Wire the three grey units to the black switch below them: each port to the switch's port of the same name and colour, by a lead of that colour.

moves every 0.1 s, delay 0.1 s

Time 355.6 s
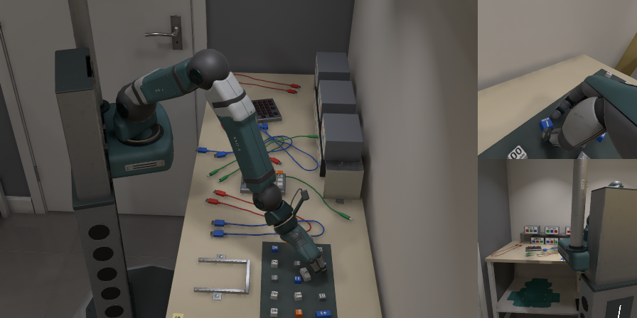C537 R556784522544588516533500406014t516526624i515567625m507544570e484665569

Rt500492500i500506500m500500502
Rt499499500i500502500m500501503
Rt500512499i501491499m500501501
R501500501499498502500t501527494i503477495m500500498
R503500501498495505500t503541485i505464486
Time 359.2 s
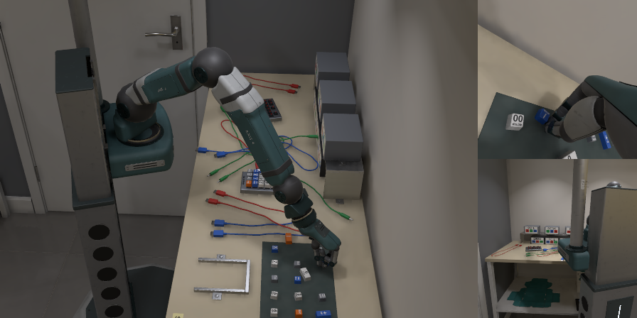C537 R558784524500600499582499443000t515540625i517551626m507544572e486665571

R497500497513523489500t500503499
R496500497512524487500
R496500498511524486500
R495501499511523485500
R495501499510522483500
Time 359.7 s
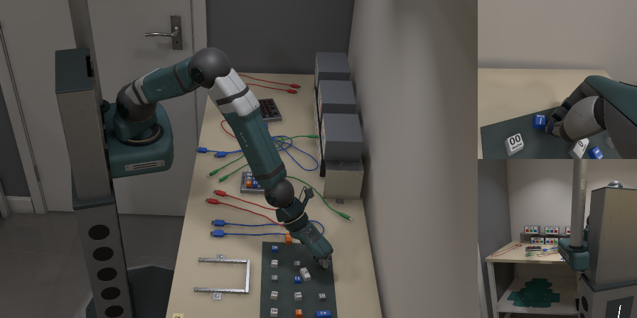C537 R557784523526596515552499414000t515539625i517551626m507544571e484664570

R495502499509521481500i500497499
R495502499508520480500m500500499
R494503500507518479500
R495503500506516478500
R496503500505513479500
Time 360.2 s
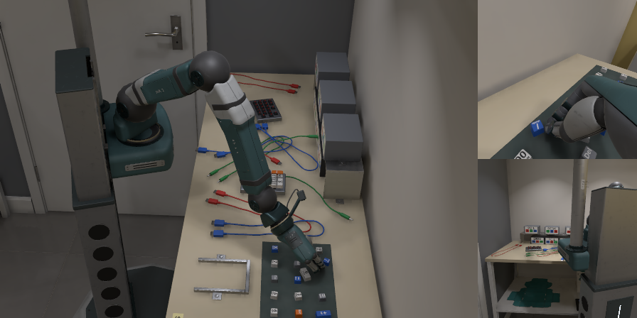C537 R556784523559580513522499403000t515539625i517551625m507544570e485665569

R496503500503510482500t500503499
R497503500502507486500
R498502501501504491500
Ri501498499
hold
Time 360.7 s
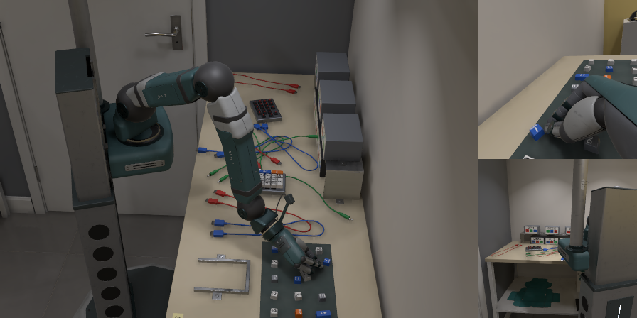C537 R555785523578562507509500400000t515539625i517550625m507544570e487671566

R500500500500500500500t500503499i500499500
Rt500503499i500501500m500500501
Rm500500502
Rt500504499
Rt500503499
Rm500500501
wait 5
Rt500503499
hold
hold
hold
Ri500502500
hold
hold
hold
R500499500
R499495499t500500499i500504501
R498491499t500493500i499512502m500500501
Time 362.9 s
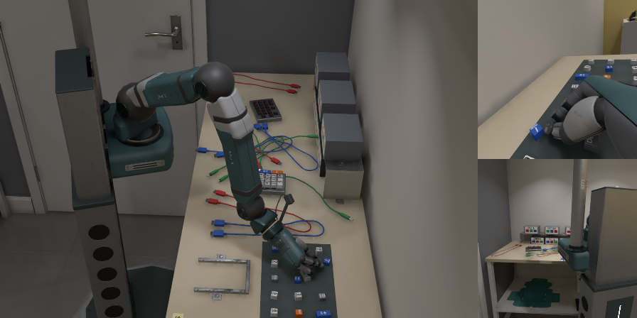C537 R555785523578562507509500400000t515538624i518549625m507544572e487671566

R498488499500501500500t500487499i498522502m500500502
R498489499t500487500i498522501
R499492499i499512498
hold
Rt500499500i499499499
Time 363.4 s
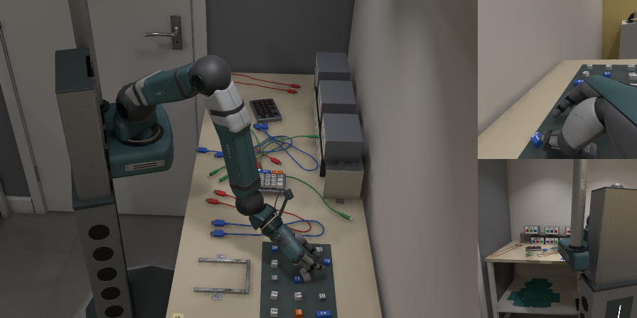C537 R554780522578562506508500400017t515525624i516570626m507544574e485667567

hold
Rt500501500
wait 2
R501499501498498503500
R502499501495495507500
R504498502492491512500
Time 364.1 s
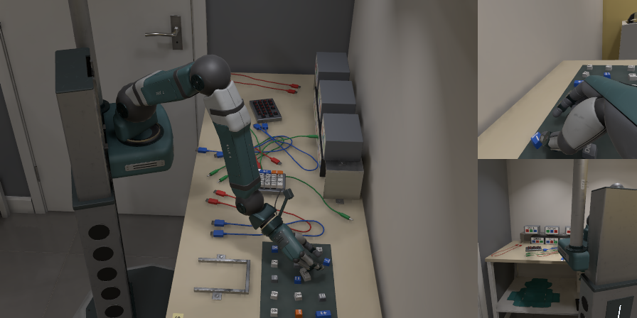C537 R555780522578563506509499400017t515525624i515569626m507544574e485667567

R506498502490488516500
R507497503488484520500
R508497504486481522500
R509497504486479522500
R509498504486478522500
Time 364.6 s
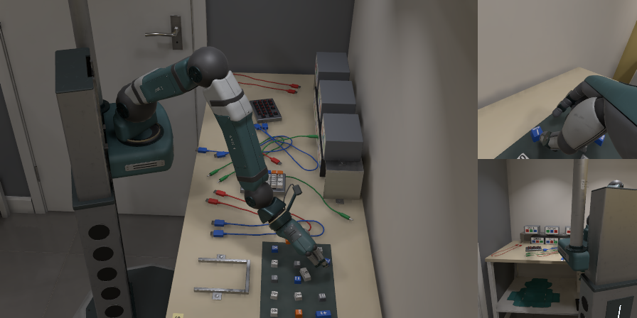C537 R557779524554584508534487407017t515525624i515569626m507544574e483663570

R508498504487478521500
R508499505487477521500
R509499505488477519500
R508500505489478518500
R506501504491481514500
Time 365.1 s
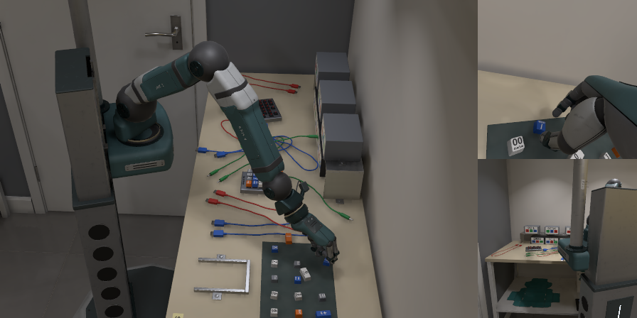C537 R559779525517599500572488432017t515525624i515569626m507544574e484661573

R505501504493484511500
R504501503495489508500
R503501502497492506500
R501502502498494504500
R501503502498494504500
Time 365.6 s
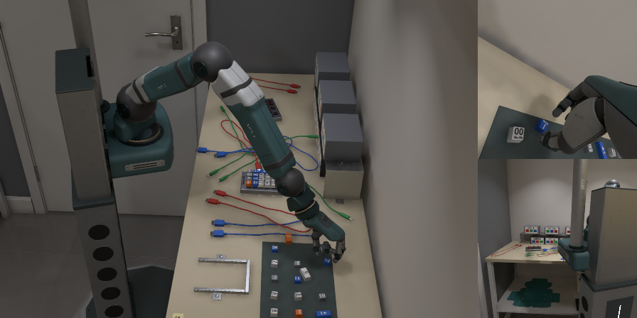C537 R561780527499600491588497453017t515525624i515569626m507544574e486662574

R502505501498495503500
R502507501498496503500
R501509501
R500510501
R500507500500500500500
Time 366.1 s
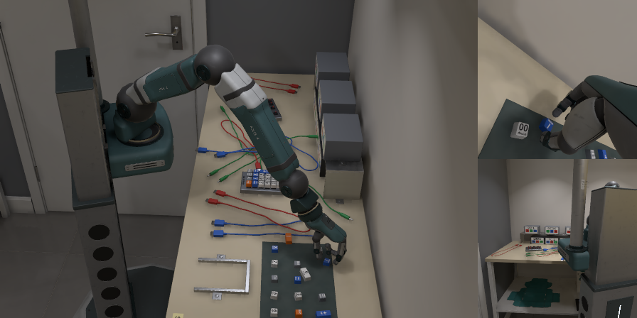C537 R561783527495599488592500460017t515525624i515569626m507544574e487664574

R500503500
hold
Rt500501500
hold
R500501500t500501501
R500500500
hold
Rt500501500
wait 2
Rt500507500i500495500
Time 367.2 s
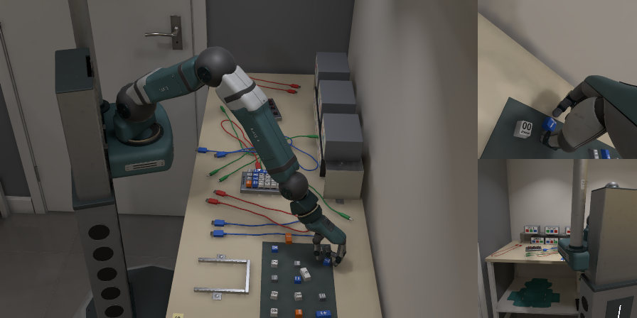C537 R561784527494599488592500460016t515525625i515569626m507544574e488665574

hold
Ri500495500
Rt500507499i500495500
Rt500507499i500495500
Rt500507499i500495500
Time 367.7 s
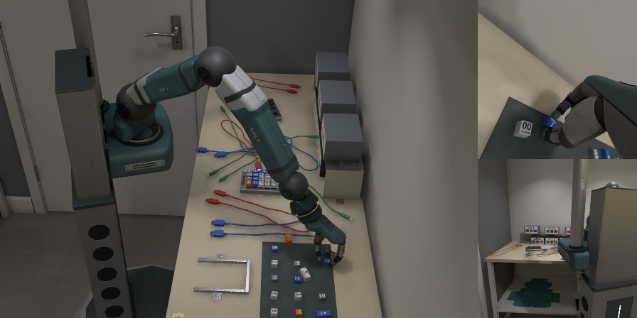C537 R561784527494599488592500460006t515532625i515563626m507544574e488665574

Rt500501500i500498500
Rt501504498i501495498m500500499
Rm500500497
Rt501506498i501494498
Ri501494499m500500497
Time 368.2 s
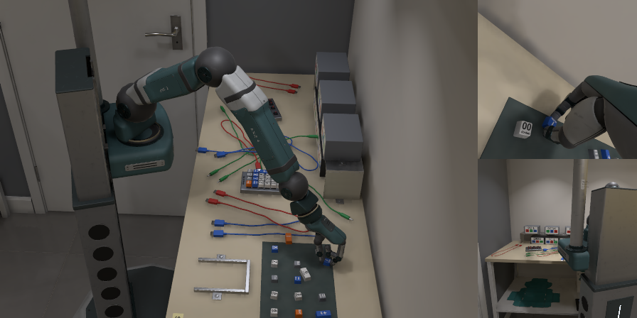C537 R562784527495599488592500460004t515534624i515561625m507544572e488665574

Rm500500497
hold
R496501497500501500500
R489501491500503500500
R485501487504510498500
R488501488510519494500
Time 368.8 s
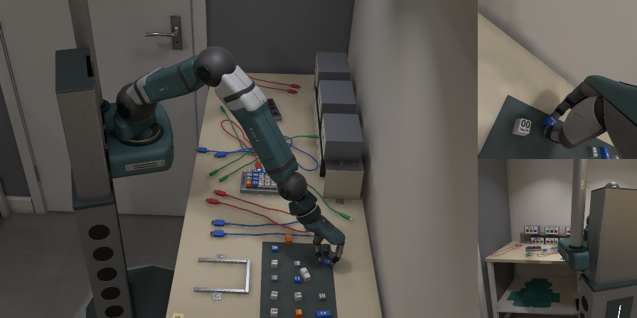C537 R560784526495599488591500459003t515534624i516561626m507544569e487665573

R493501492514525491500
R495501495515527489500
R495501496514526487500
R496501497513526485500
R496502499512525483500
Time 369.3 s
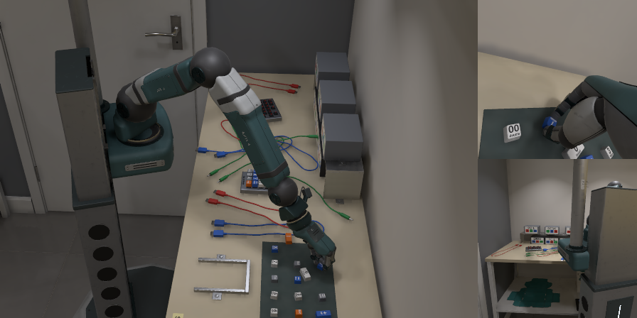C537 R557784523511599509567499426003t515534624i516561626m507544569e485664570

R495502499511525481500
R495503499511524479500
R495503500509522478500
R496503501508519478500
R496504501506515479500
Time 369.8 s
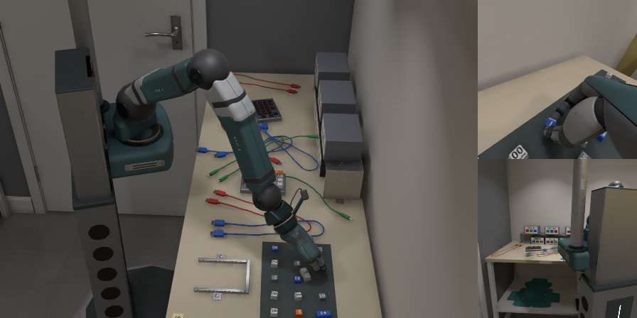C537 R556784523549586515530499405003t515534624i516561626m507544569e484665569

R498503500503510484500
R499502500501505492500
R500501500
R500501500500500500500
hold
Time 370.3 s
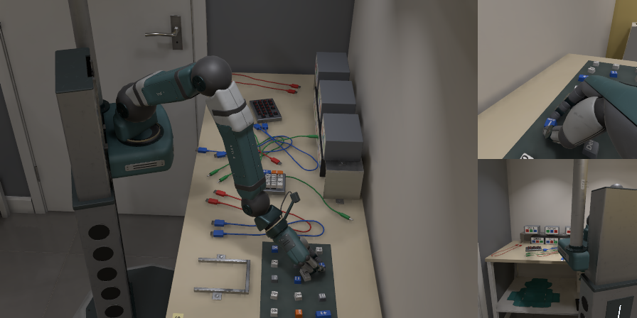C537 R556785523569572510515500401003t515534624i516561626m507544569e486668567

Rt500502500i500497499
Rt499500500i500501500
Rt500498500i500502500
Rt500496500i500504500
Rt500489500i500511500m500500501
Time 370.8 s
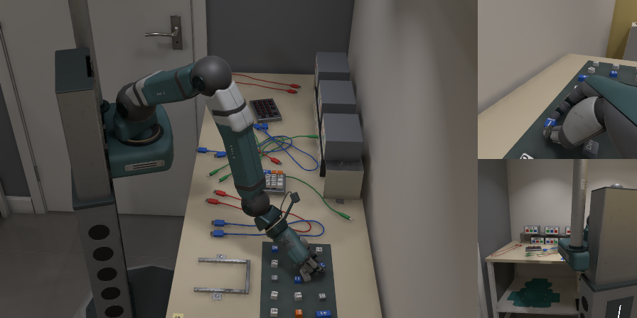C537 R556785523569572510515500401005t516533624i516562626m507544569e486668567

Rt499487500i499512499m500500502
Rt499488500i499511499
R500500500t499491499i499507499m499500504
hold
Rt499505500i500499500
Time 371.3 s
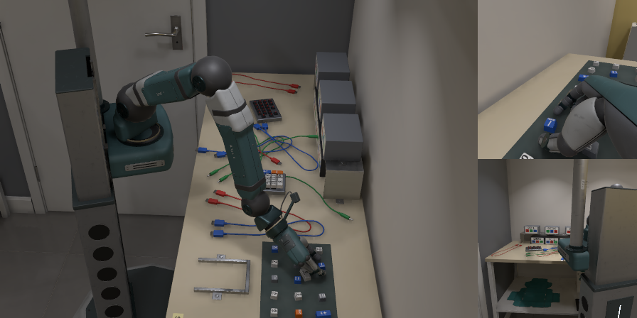C537 R556785523569572511515500401026t516519624i515575625m506544573e486668567

Rt501522497i502483498m500500499
Rt503539488i504466489m500500497
Rt506547477i507456478
Rt504532484i506470485m500500497
Rt503525489i505476489m500500497
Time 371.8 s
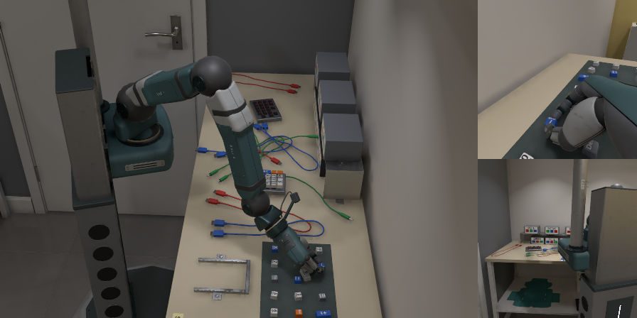C537 R556785523569572510515500401000t516537621i516561622m506544571e486668567

Rt501518493i503482493m500500497
Rt500512496i502489497m500500497
Rt500505499i501496500m500500497
R501500500499498502500t500497501i500503501m500500497
R502499500498496507500t499491502i499508502m500500497
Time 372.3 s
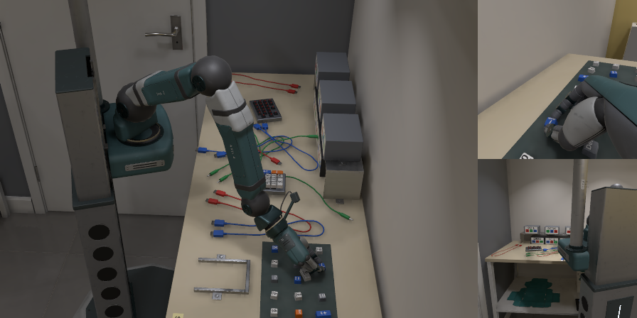C537 R555784523569572510515500401001t516536622i516562624m506544567e486668567

R503498500497491513500m500501500
R504496499495487519500t499491501m500500503
R504496499493482523500t500492501i500503500m500500507
R505496500490477524500m500500505
R506497501488473524500m500501504
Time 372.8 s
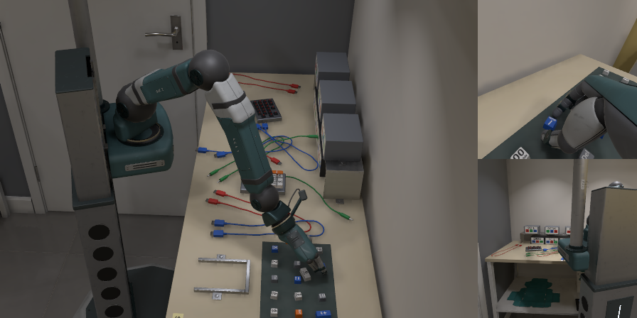C537 R556784523546588515533499406016t515526624i515570625m506544568e484664569

R505498501486471522500t500499500m500500502
R504499501485470519500m500500502
R503499502484469517500m500500502
R503499504482469515500m500500502
R503500505481469512500
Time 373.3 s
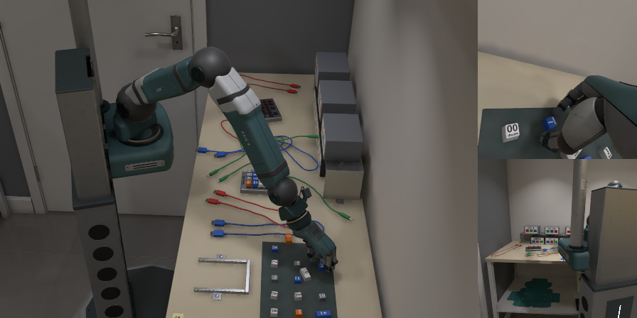C537 R557784523505600504575499434020t515523624i515571625m506544572e485664571

R502501505479469510500
R500501504477469508500m500500501
R499501505476471506500
R499502505474472504500
R499503505473475502500
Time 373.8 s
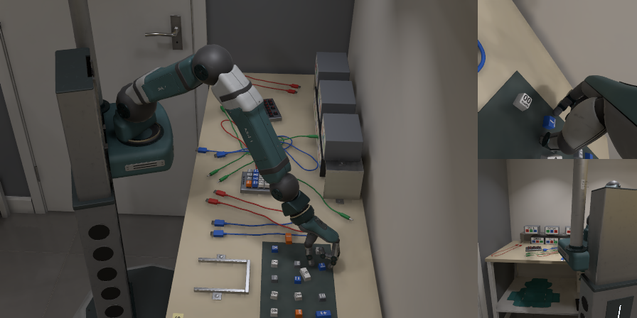C537 R557784524496592461599499488019t515523624i515571625m506544574e487663574

R498503504474479500500
R497503504478484498500
R498504503483489498500
R499504501489494499500
R499502500495497499500
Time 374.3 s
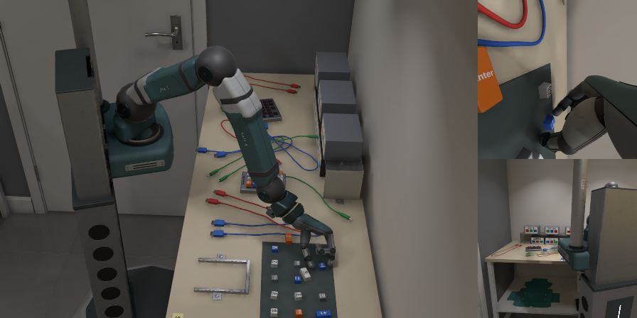C537 R557784524513570430598500519019t515523624i515571625m506544574e489666574

hold
R500500500500500500500
hold
R501500499
R502500498
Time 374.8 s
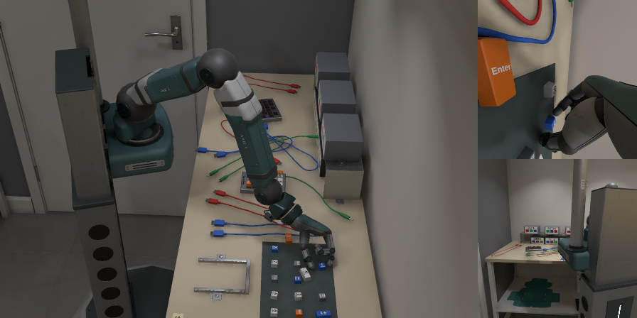C537 R557785524515568428598500520020t515523624i515571625m506544574e489666574

R503500498
hold
hold
hold
Rt500505500i500496500
hold
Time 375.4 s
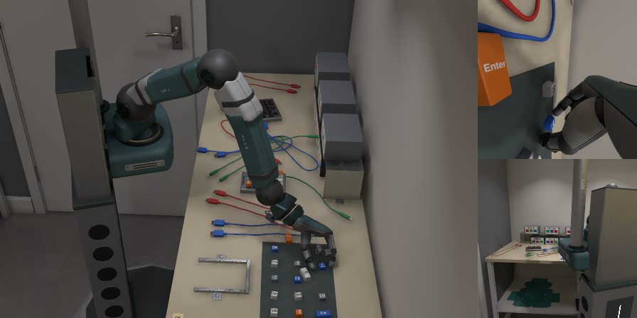C537 R557785524515568428598500520020t515523624i515571625m506544574e489667574

Rt500505500i500496500
Rt500505500i500495500
Rt500504500
Rt500504500i500495500
Rt500504500i500495500
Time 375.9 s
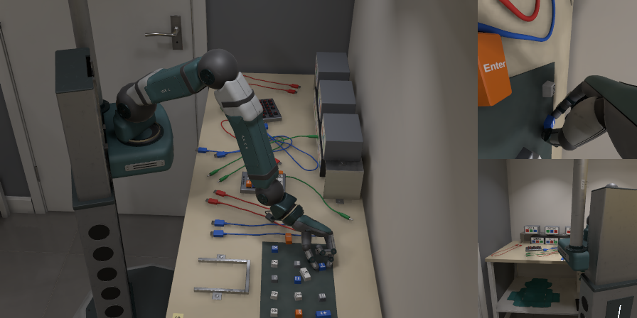C537 R557785524515568428598500520008t515531624i516564625m506544574e489667574

Rt500504500i500495500
Rt500505500i500495500
R500500499t500502499i500497499
Rt501504498i501496498m500500498
Rm500500497
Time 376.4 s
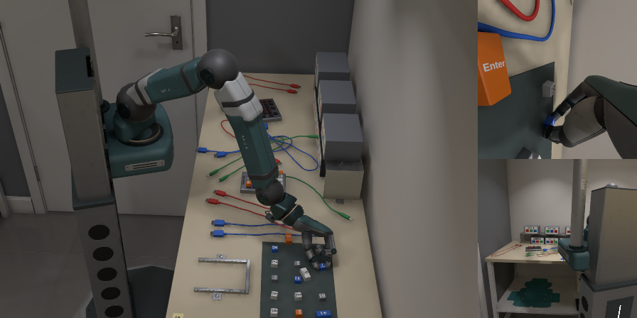C537 R557785523514568428598500520005t515533625i515561626m506544574e489667574

Rt501506499i501494499
Rt500506499m500500497
hold
Rm500500497
R500500500
R500500500504502500500
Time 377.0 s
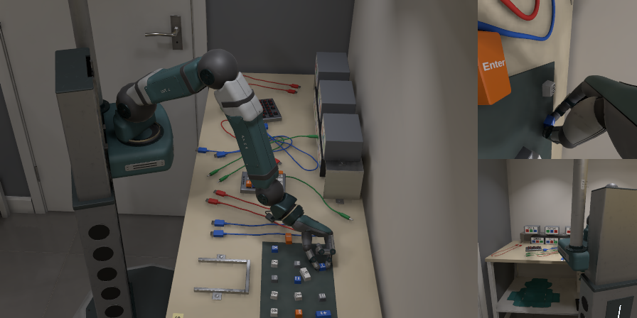C537 R557785523514568428598500520004t515533624i516560626m506544569e489667574

R500499499510506501500
R500498498517511502500
R501498497522515502500
R501498497524519501500
R501498496524521500500
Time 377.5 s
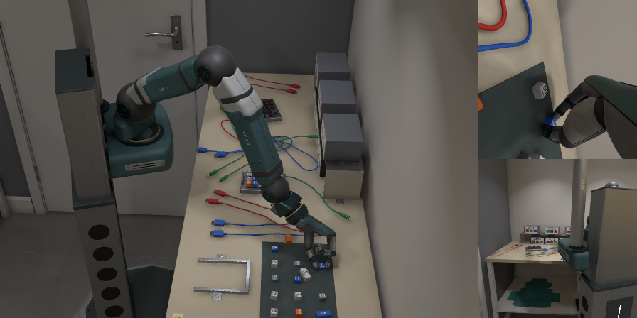C537 R557784523504582443600499506004t515533624i516560626m506544568e488665574

R501499496522522498500
R500500496521523496500
R500500496519524495500
R500500496518525493500
R499501496517526492500
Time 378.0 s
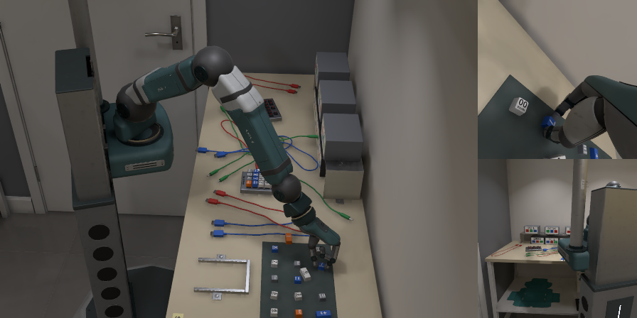C537 R557784523494598480594499466004t514533624i516560626m506544568e486664572

R498501496516526490500
R497501497515525489500
R497501497514525488500
R497501498513525486500
R497501498512525484500
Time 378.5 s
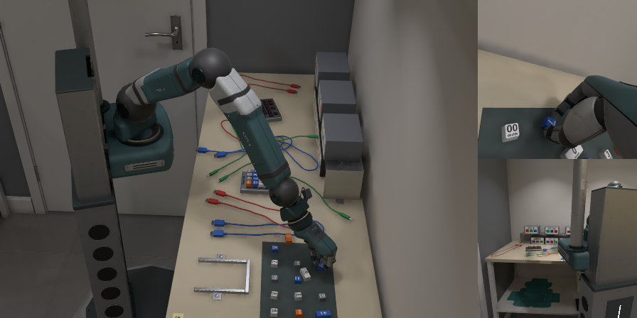C537 R557784522512599510566500425004t514533624i516560626m506544568e485664570

R496502499510522484500t502505499
R496502499509519485500
R497502500506513489500
R499502500503506495500
R500501500
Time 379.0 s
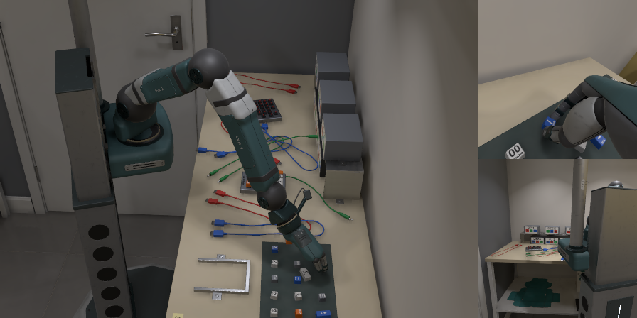C537 R556784522538591516539500408004t515533625i516560626m506544568e484664569

R500501500500500500500
hold
hold
R500501500500502497500
R499502501502505494500
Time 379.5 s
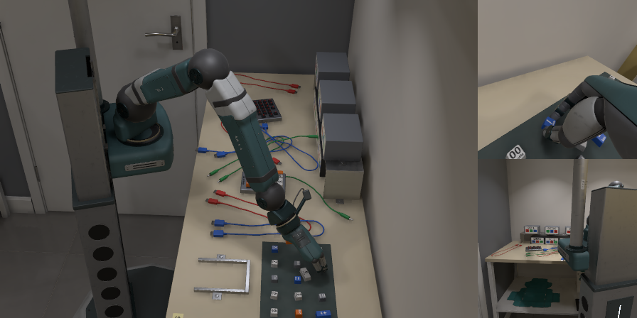C537 R556784522539591516538500407004t515533625i516560626m506544568e484664569

R497502501503509490500
R497502501504511487500
R496503502504513482500
R496504502504513479500
R497504501504512479500
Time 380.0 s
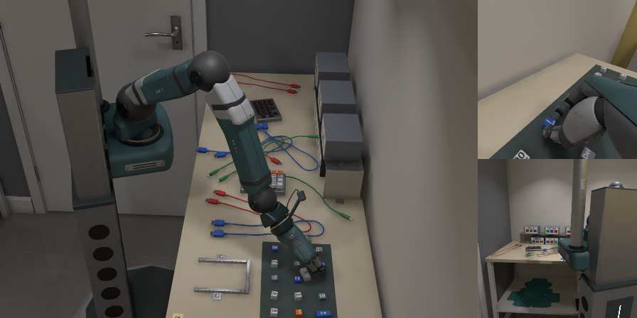C537 R556784523562578512520499402004t516533625i516560626m506544568e485667568

R498504501503509481500
R498503501502507485500
R499502501501505489500
R499501500501502494500
R500501500
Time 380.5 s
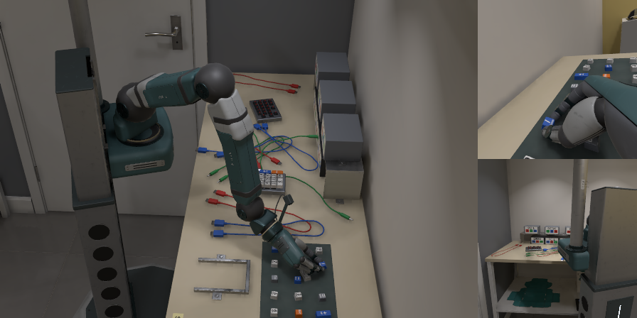C537 R555785523580559506507500400004t516533625i516560626m506544568e488673565

R500501500500500499500
hold
hold
Rt499504499i500496499
Rt500501500i500499500
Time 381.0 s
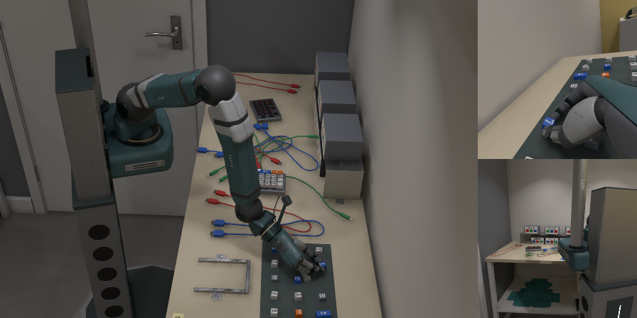C537 R555785523582557505506500400004t516533625i516560626m506544568e488673565

Rt500499500i500501500
Rt500497500i500503500
Rt500495500i499505500
Rt500495499i500506499m500500502
Rt500498499i500503499m500499504
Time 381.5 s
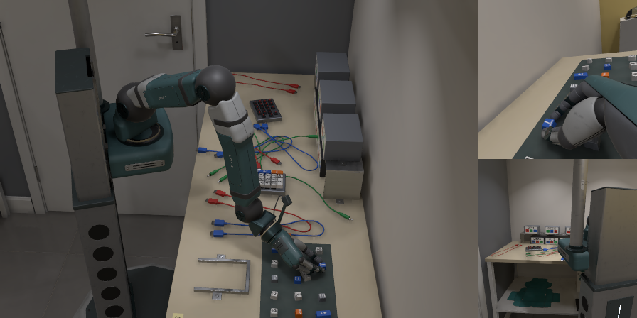C537 R555785523582557505506500400008t516530625i516563626m506544568e488673565

Rm500500506
R501499500m500500505
R501492500t499500500m500501505
R501484500m500501504
R500479501m500500501
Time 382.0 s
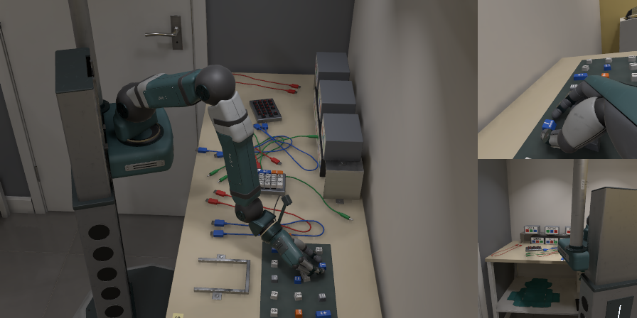C537 R555784523582557505506500400012t516528624i516566625m506543575e488672565

R500479501m500500499
R501486500m500500498
hold
hold
hold
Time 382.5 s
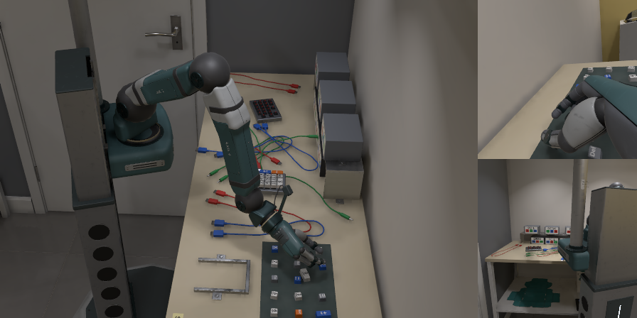C537 R555776523582557505506500400012t515528624i516566625m506544575e485666568

R499499500497497505500t500498500i499502500
R499498499494494511500
R499496497491490518500
R498495497489486523500
R498495497487482527500
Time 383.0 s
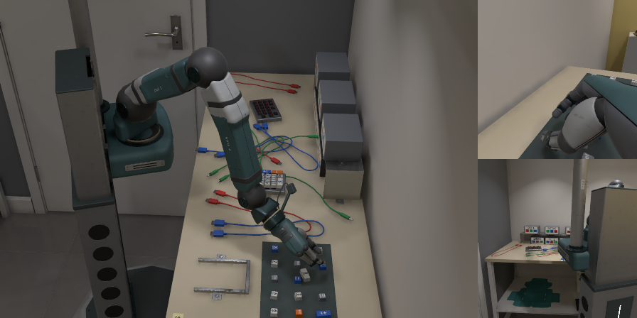C537 R554776522566575507520492402015t515526624i515568625m506544575e482662570

R498495496485478529500
R498495496485475530500
R497496496485473529500
R497497498483472525500
R497498499481470522500
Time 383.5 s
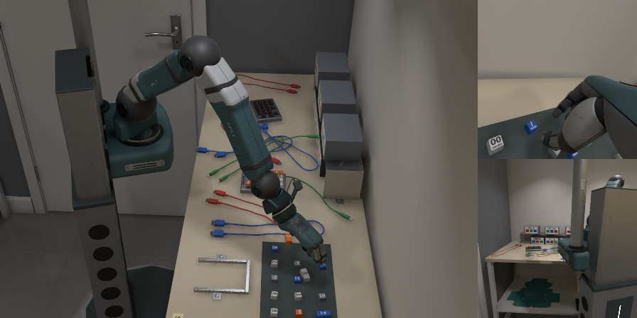C537 R551775520519598501565489425015t515526624i515568625m506544575e478657572

R497499500479469519500
R496500501477470516500
R494502502474470512500
R494503503471471509500
R494504503469473508500
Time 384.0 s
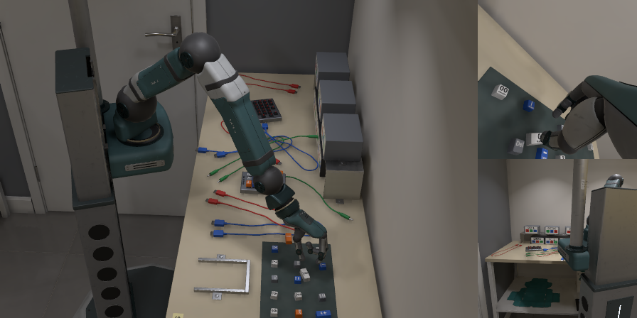C537 R548775519501595468594488468015t515526624i515568625m506544575e479656574

R493505503468475507500
R493505502470478507500
R494504502472482506500
R495503501478487505500
R496503501484491504500
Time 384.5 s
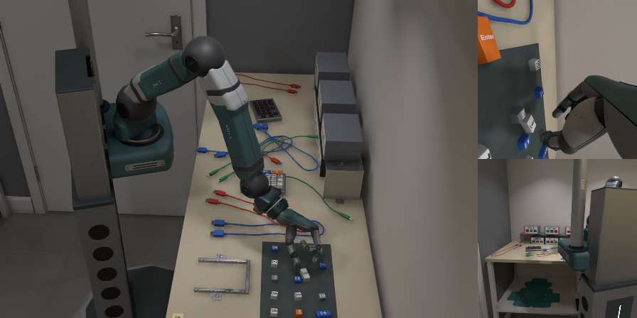C537 R545776519512565425599497514015t515526624i515568625m506544575e482659573

R498501500491495502500
hold
hold
hold
R501506499505502501500
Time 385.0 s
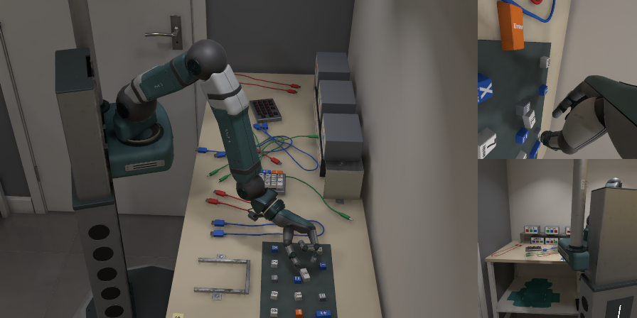C537 R545776519515559420598500518015t515526624i515568625m506544575e483660573

R502512498509504501500
R501515497508504501500
R501514498505502501500
R500513500
R500512500
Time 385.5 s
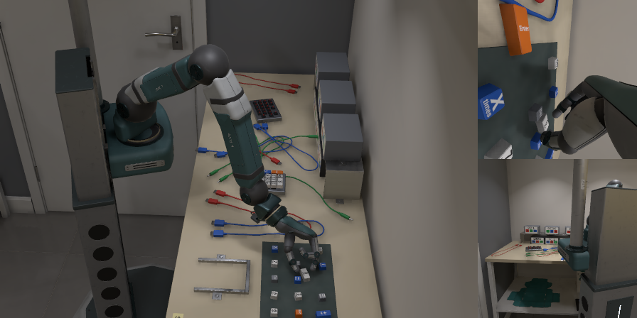C537 R545782518510567426599500513015t515526624i515568625m506544575e484663571

R500508500
hold
hold
hold
Rt500504500i500496500
hold
